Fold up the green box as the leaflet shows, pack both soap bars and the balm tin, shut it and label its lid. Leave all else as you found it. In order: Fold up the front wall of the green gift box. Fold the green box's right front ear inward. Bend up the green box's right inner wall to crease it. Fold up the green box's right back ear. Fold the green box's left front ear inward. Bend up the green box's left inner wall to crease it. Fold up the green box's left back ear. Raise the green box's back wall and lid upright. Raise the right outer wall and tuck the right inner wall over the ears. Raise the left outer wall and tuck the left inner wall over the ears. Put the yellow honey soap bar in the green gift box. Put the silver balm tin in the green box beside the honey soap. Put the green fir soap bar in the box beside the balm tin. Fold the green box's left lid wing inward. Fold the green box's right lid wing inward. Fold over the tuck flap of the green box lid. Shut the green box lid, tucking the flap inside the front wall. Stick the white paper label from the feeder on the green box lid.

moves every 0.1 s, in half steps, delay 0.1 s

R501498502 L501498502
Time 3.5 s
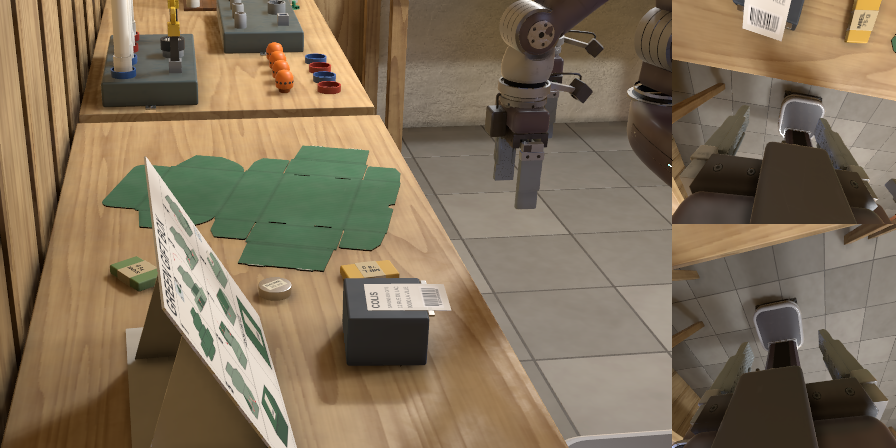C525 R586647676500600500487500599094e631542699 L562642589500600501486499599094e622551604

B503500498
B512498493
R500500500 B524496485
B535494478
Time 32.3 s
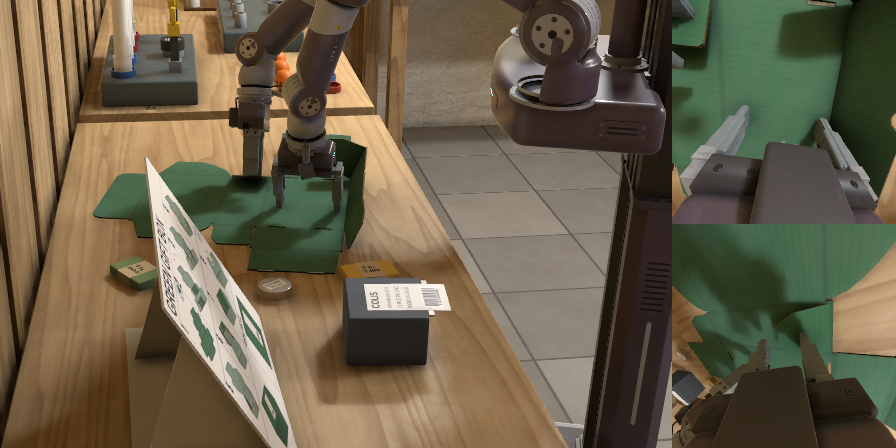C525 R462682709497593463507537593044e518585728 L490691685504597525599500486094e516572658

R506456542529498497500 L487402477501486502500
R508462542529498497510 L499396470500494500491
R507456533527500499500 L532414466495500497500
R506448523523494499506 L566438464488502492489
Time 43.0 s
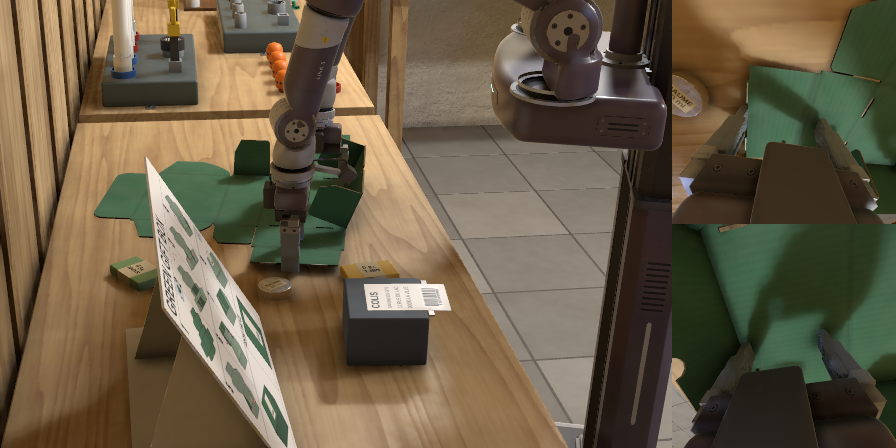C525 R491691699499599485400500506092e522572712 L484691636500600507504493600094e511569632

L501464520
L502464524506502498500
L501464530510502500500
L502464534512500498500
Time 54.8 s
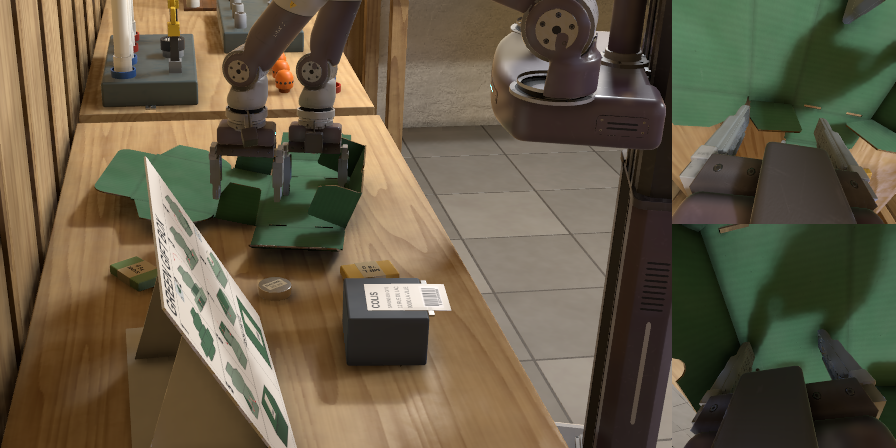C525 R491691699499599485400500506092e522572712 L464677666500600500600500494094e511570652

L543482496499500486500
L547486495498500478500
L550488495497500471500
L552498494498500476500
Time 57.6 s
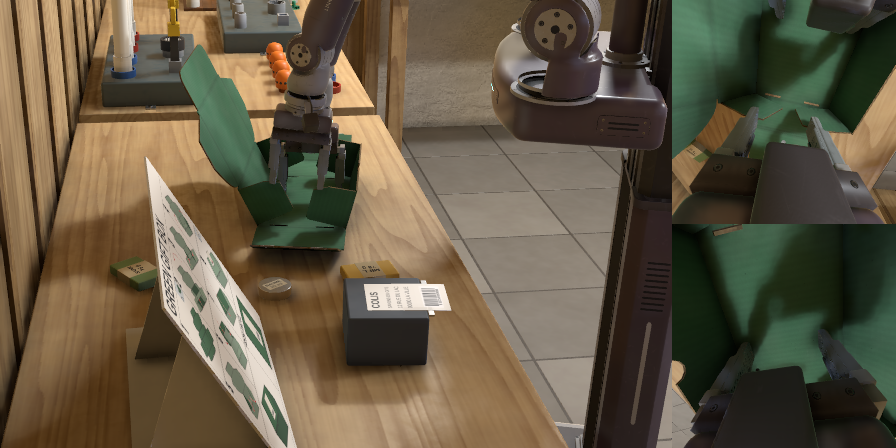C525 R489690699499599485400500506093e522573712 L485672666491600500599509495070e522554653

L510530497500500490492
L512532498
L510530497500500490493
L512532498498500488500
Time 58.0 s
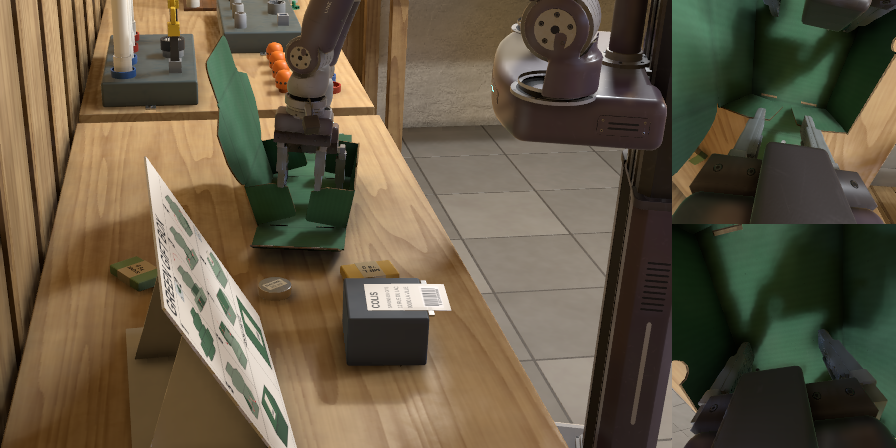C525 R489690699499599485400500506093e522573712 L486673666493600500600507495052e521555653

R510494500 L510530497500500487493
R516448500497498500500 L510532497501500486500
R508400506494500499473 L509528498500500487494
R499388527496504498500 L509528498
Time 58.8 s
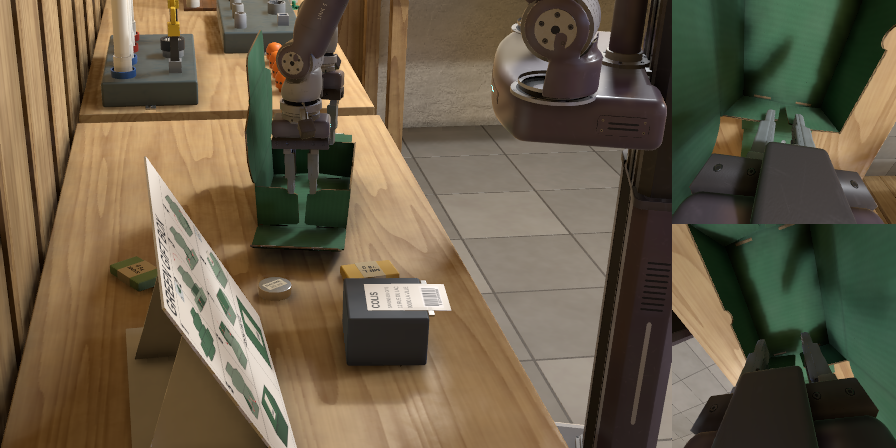C525 R491667710499598481403503522048e529553722 L487675666502600500600498495026e519558654

R514502622499578483482
R514504622499578483500
R512508619499580483497
R508524612500580484500
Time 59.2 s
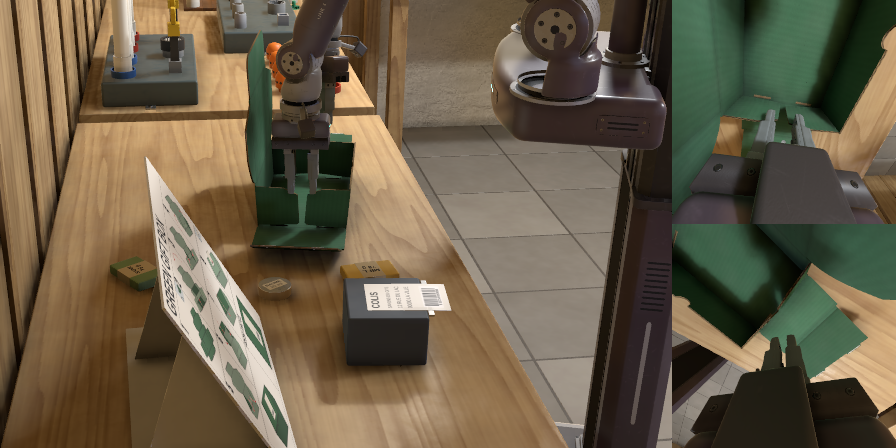C525 R494668737500598480432515572010e531553740 L487675666502600500600498495026e519558653

R505540607500580484495
R505546604500580484500
R505550591501570486500
R503568552501540492500
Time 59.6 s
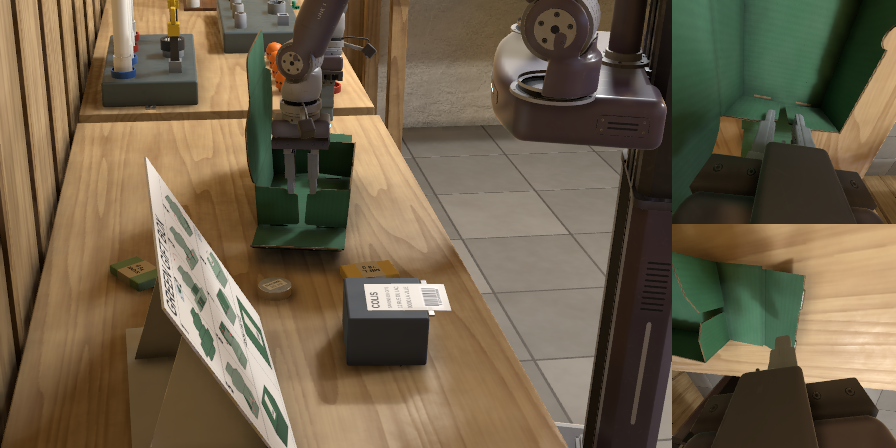C525 R496675761499598478487521597000e531562756 L487675666502600499600498495026e519558653

R501572517
R500542503
R499512498
hold
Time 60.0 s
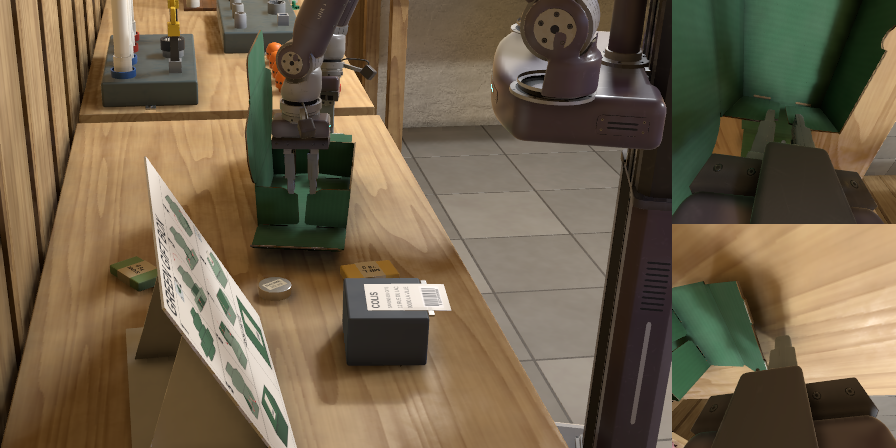C525 R496688768499598478505522597000e530574762 L487675666502600499600498495026e519558653

hold
R500496482494502499500 L505524496502500499500
R502492462487502500500 L505526496501500502500
R502476452480500501500 L505526496501500504500
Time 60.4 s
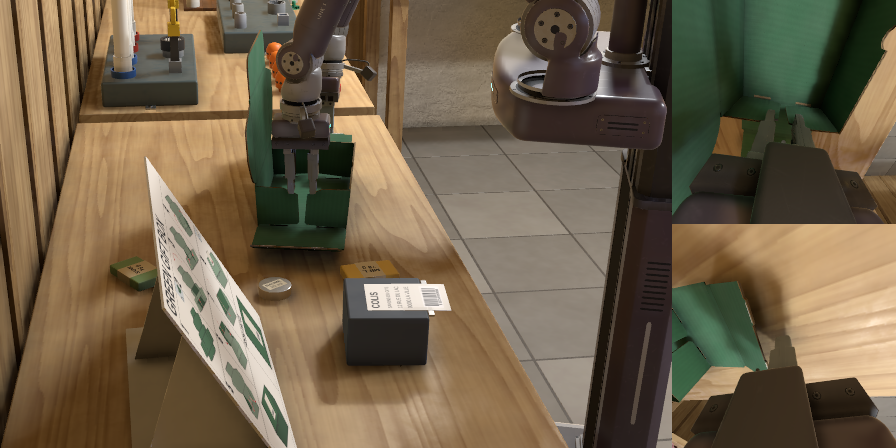C525 R496688766499597477505523597000e530574761 L487675666502600500600498495026e519558653

R498460450476500502510 L505528496501500504500
R501458448473500501500
R499458452470500501531
R502468458473500501500
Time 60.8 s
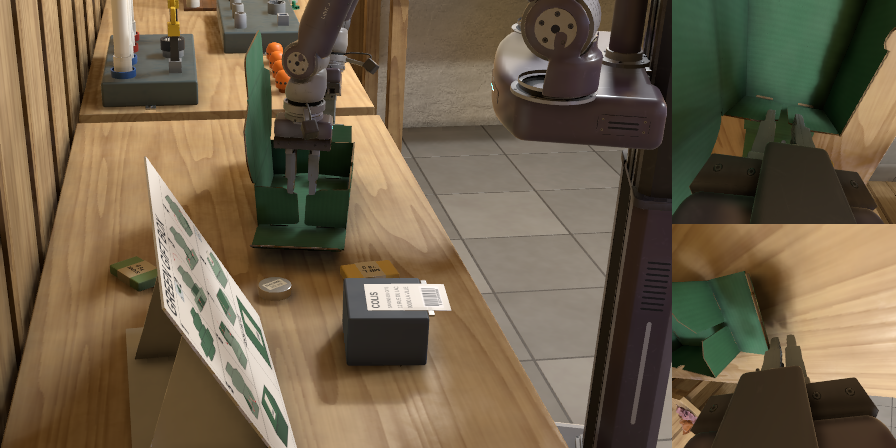C525 R497681756498592461505539592010e531570760 L487675666497600500600503495026e520557654

R504478458477500501527
R509486454486500499500
R512488449494500499505
R512488436
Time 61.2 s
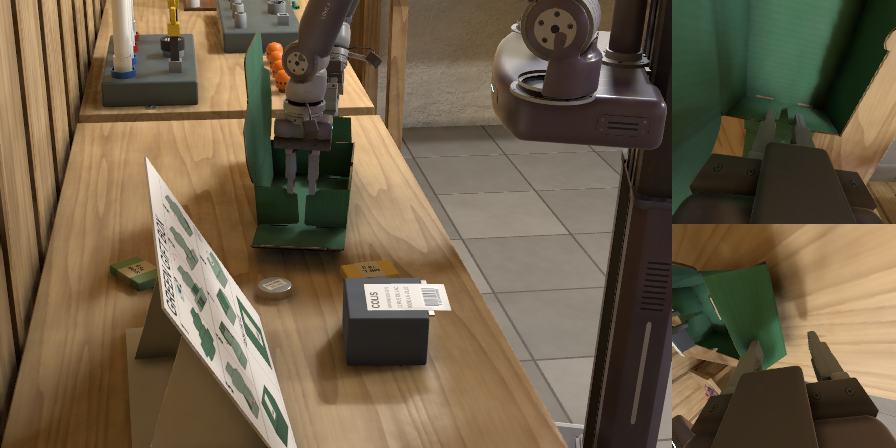C525 R498675747497584447505554584065e532568760 L487676666497600500600503495026e520557654

R512488426
R509496423
R511502424502498499496
R512504426506498498500
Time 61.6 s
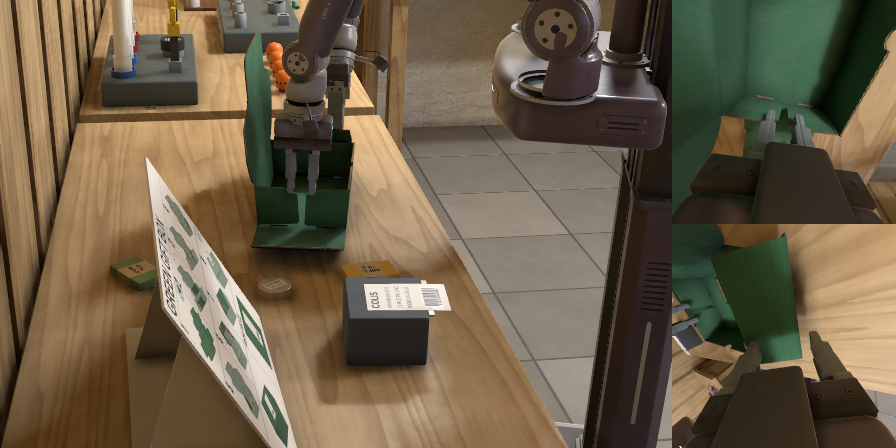C525 R500673732496584446505554584070e530563752 L487676666497600500600503495026e520557654

R511506432512500498500
R506510451522500498500
R500512472532498498500
R499516486534498498500
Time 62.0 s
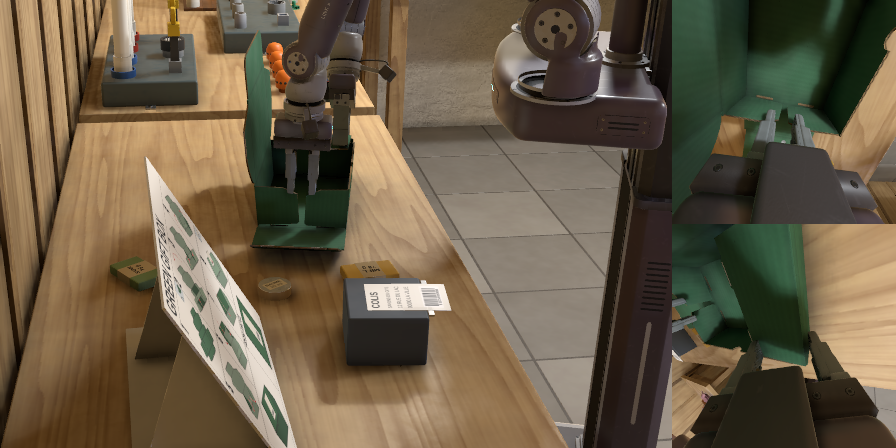C525 R503674718497589455505545589066e529559739 L487675666497600500600503495026e520557654

R496518495536500497492
R496520501533500493500
R494522505531498488482 L507528497500500497497
R495526509529496482500
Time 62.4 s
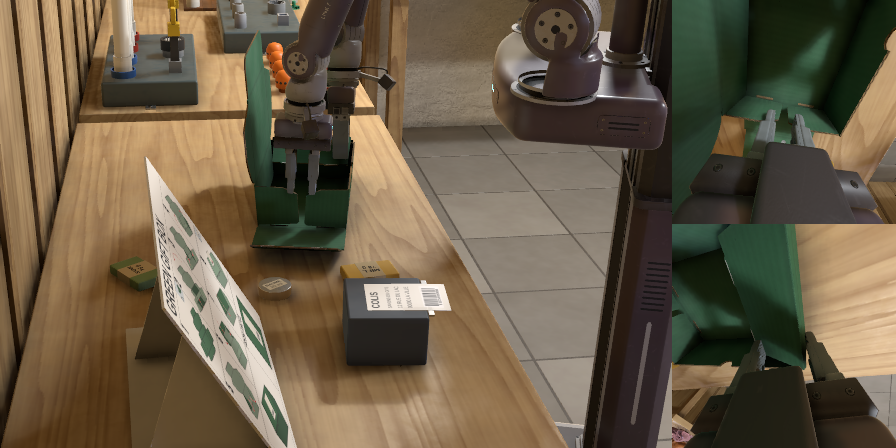C525 R503678717501598480506520598058e527557727 L487675666497600500600503495026e520557654

R495528509528496477490 L505528496
R497522515521498475485 L506526495501500494500
R498518517513498474490 L507528497
R500516518510498474489
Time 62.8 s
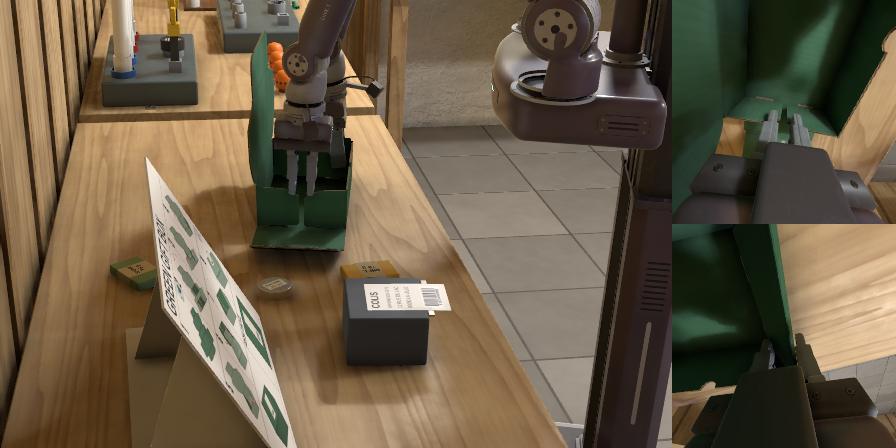C525 R503683720517598500505499600031e523564721 L487676666497600500600503495020e520558654

R500516518511496476500
R500516516510496481497
R500514513510498487500
R500516510508498491500
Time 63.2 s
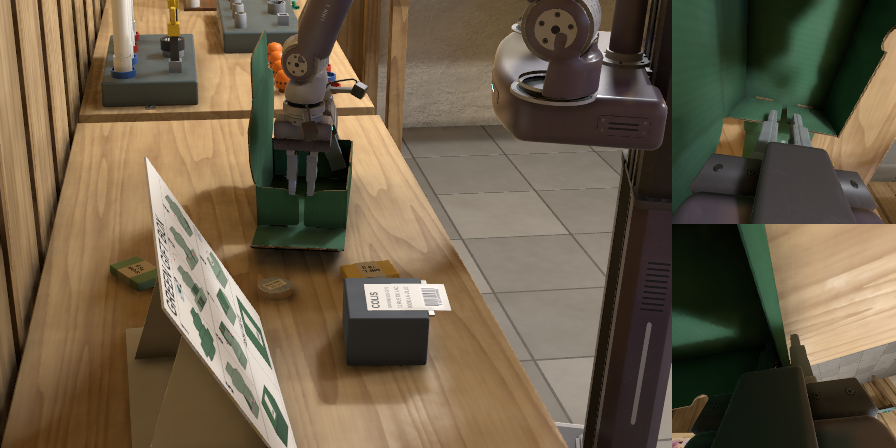C525 R503685722533594507502492600020e520572720 L487676666498600500600502495020e520558654

R500520510505498493500
R500522510502498493500
R500526510501500494504
R500526510501500494500
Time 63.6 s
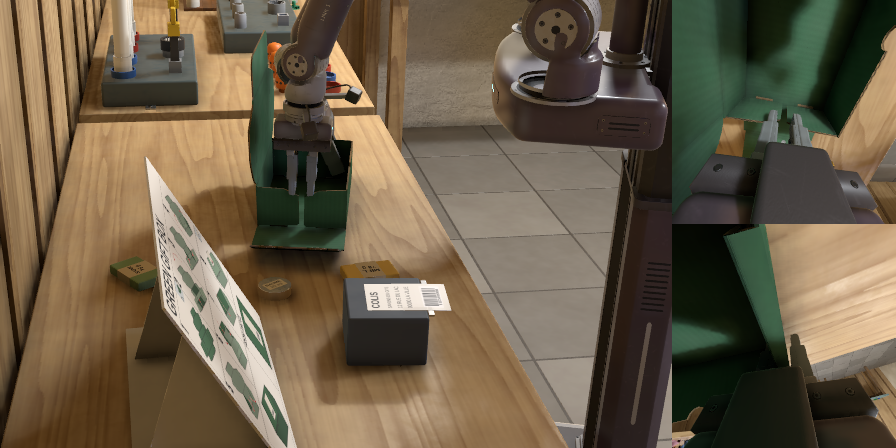C525 R503687723539592510501489599020e519578719 L487676666498600500600502495020e520558654

R503530510
R502528509
R505524509498500488500
R506524508499502486500
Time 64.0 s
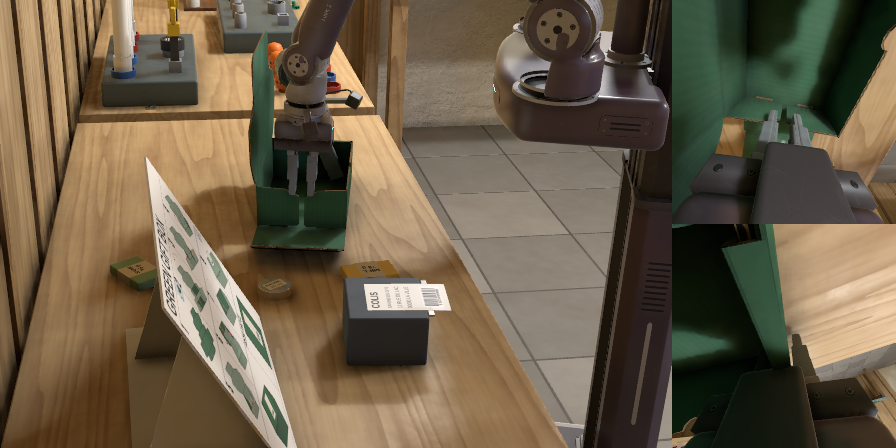C525 R502689724536593511501488599024e519579719 L487676666497600500600503495020e519558654

hold
hold
R500514500490506490494 L509502495499500493500
R493506495483508495486 L513478487500498490500
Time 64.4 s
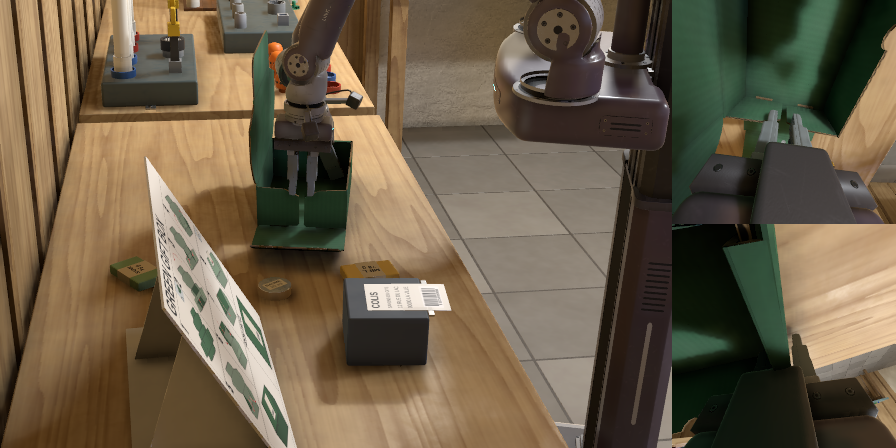C525 R502689724536593511500488599024e519579719 L487676666497600500600503495020e519558654

R496506495483508495500 L516462466501486492497
R506506495488508492500 L516452443502470493491
R510506497495506491494 L515470433503450495500
L509492436505434493496
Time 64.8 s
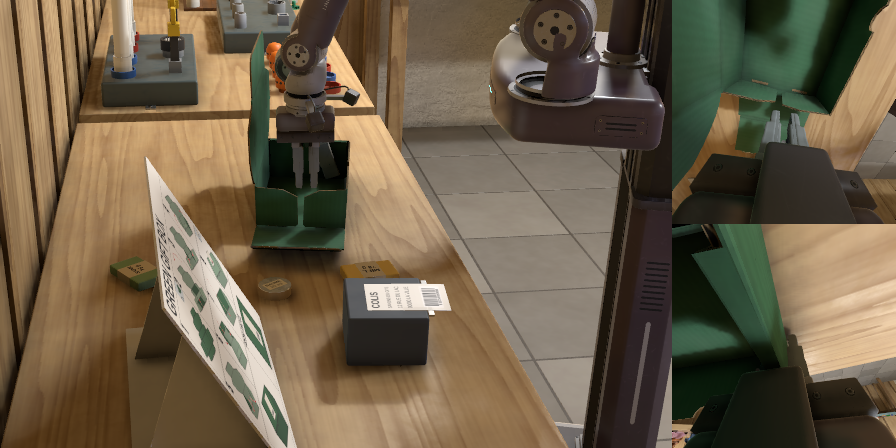C525 R500689722534594500503499600014e519577723 L489669659503600501600497506014e522551648

L505502439505426491500
R510506500498502491504 L503502441505424491500
L503504441505424491500
L502510439506424492497
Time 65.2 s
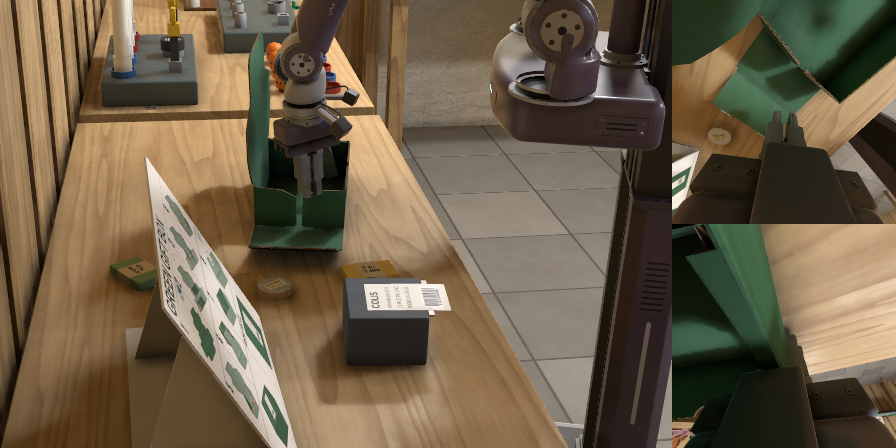C525 R500689722534594499505500600013e519577723 L491668645506599508582490556009e521550636

L500524433505426493500
L497536430504426492495
L496540429505426491500
L497544433505432493500
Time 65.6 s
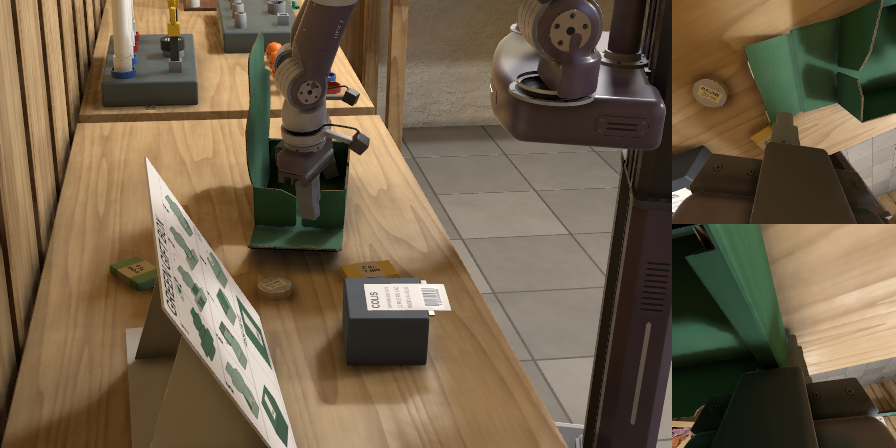C525 R500689722534594498505500600013e519577723 L490674628505598518530482594000e518556620

L500562459503458497500
L501574486500486500500
L503550500
hold
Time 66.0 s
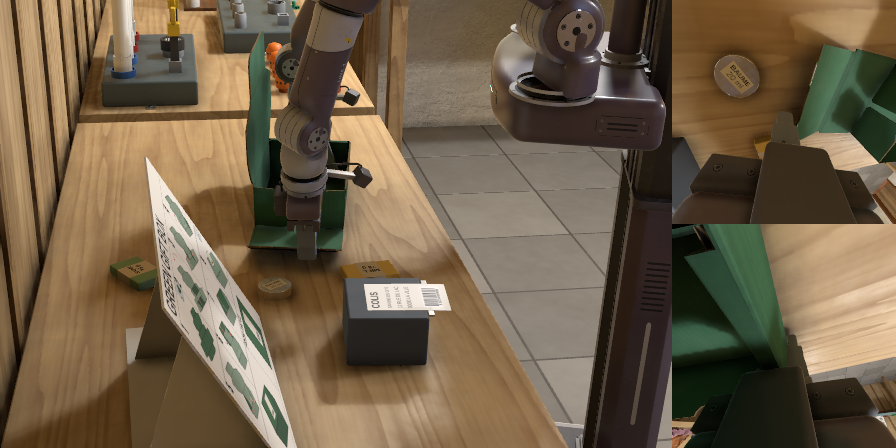C525 R500689722534594499506500600013e519578723 L490686620503598521504479598000e515566614

L501500504
hold
hold
hold
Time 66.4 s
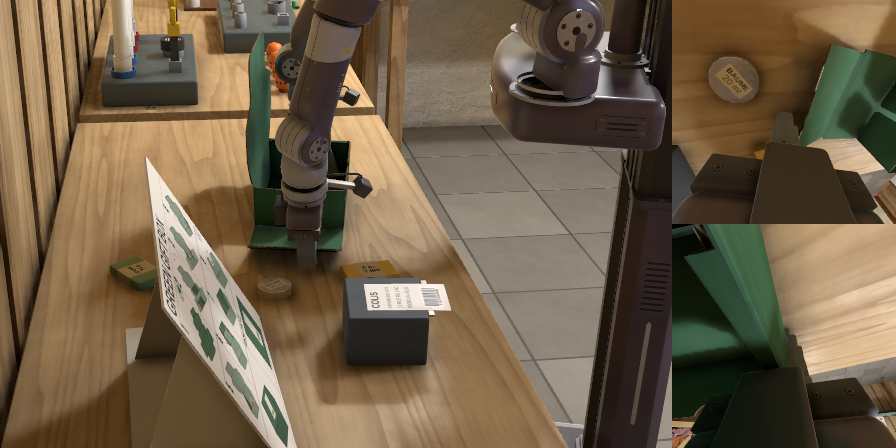C525 R500689722534594498506500600013e519578723 L490688620503598521505479598000e515567614

hold
L503500503
hold
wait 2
L493498516508500501500
